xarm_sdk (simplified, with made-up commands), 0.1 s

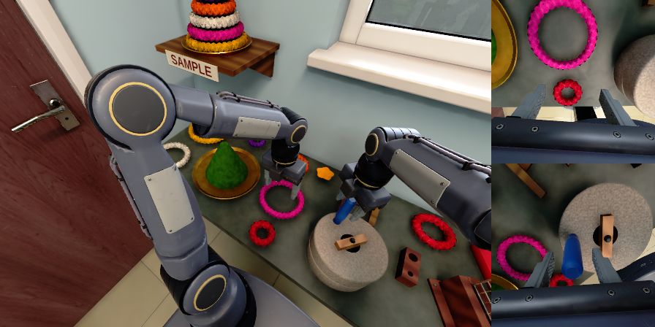R 426 9 202, 0 0 -100, -61 -79 0, 55. L 385 189 179, 0 -8 -100, -1 -100 8, 79. Base. Camera 34 50 689, 53 41 -74, 62 -79 0
right.set_servo_cartesian([425.8, 9.1, 202.4, -179.8, 0.0, -37.7])
right.set_gripper_position(426)
left.set_servo_cartesian([384.7, 188.5, 178.9, 175.7, 0.2, -0.4])
left.set_gripper_position(608)
base.move(0.0, 0.0, 0.0)

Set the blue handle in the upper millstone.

right.set_servo_cartesian([426.0, 9.1, 201.4, -179.9, 0.1, -37.6])
left.set_servo_cartesian([384.8, 188.6, 178.7, 175.7, 0.2, -0.4])
base.move(0.0, -0.1, 0.0)
